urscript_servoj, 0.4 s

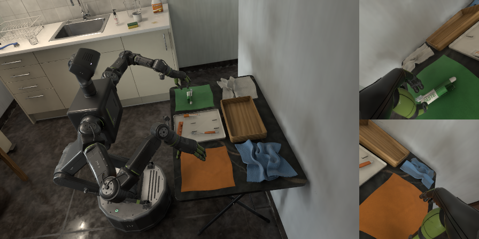R joints 64 61 -47 115 -120 87 -136, 495 -286 125, 0 0 -100, 100 0 0, 96, tips 15 -12 123, 21 106 124, 4 106 125, -13 107 122, -28 104 102. L joints 54 83 -55 125 50 -57 51, 468 342 79, 19 0 -98, -98 0 -19, 28, tips 15 -25 125, 24 -69 126, 7 -68 125, -10 -41 66, -22 -39 60. Torso joints 255. Base. Camera 575 -1039 1029, -10 74 -66, 99 0 -15
servoj([1.1232, 1.0674, -0.8269, 2.0025, -2.0921, 1.5132, -2.3800]) # right
rq_move(0) # right
set_thumb([0.015, -0.012, 0.123]) # right
set_index([0.021, 0.106, 0.124]) # right
set_middle([0.004, 0.106, 0.125]) # right
set_ring([-0.013, 0.107, 0.122]) # right
set_little([-0.028, 0.104, 0.102]) # right
servoj([0.9460, 1.4447, -0.9680, 2.1776, 0.8809, -0.9951, 0.8936]) # left
rq_move(180) # left
set_thumb([0.015, -0.025, 0.125]) # left
set_index([0.024, -0.069, 0.126]) # left
set_middle([0.007, -0.068, 0.125]) # left
set_ring([-0.010, -0.041, 0.066]) # left
set_little([-0.022, -0.039, 0.060]) # left
set_torso([0.255])
set_base([0.000, 0.000, 0.0000])

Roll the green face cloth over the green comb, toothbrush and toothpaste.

servoj([0.9919, 1.5123, -0.9273, 2.0907, 1.1403, -1.0430, 0.6749]) # left
set_little([-0.021, -0.039, 0.059]) # left
